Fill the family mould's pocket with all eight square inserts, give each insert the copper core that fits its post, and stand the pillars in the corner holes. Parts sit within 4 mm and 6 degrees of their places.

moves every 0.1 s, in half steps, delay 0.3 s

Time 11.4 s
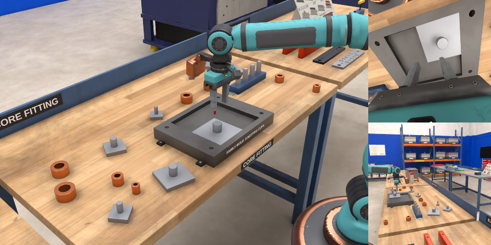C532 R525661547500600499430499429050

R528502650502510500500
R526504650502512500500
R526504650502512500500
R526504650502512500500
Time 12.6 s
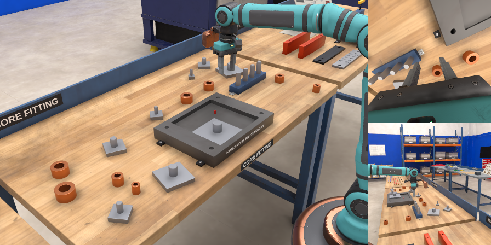C532 R537662619500600499418499443050

R526504648502510500500
R526504648502510500500
R526508646502510500500
R525516642502510500500
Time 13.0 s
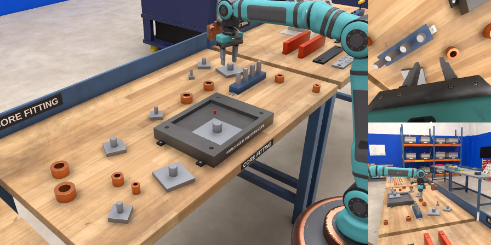C532 R541663644500600500414500448050

R524526630500510500500
R518540603500508500500
R514548573
R508548541
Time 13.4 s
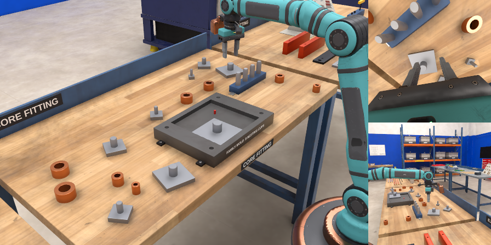C532 R546665667500600500412500453050

R504538518502502500500
hold
hold
hold
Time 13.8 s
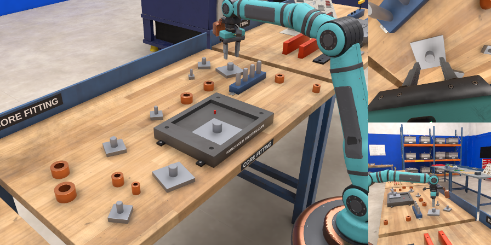C532 R547673677500600499411499455050

hold
R499502496
R497516494
R497532492
R497546494
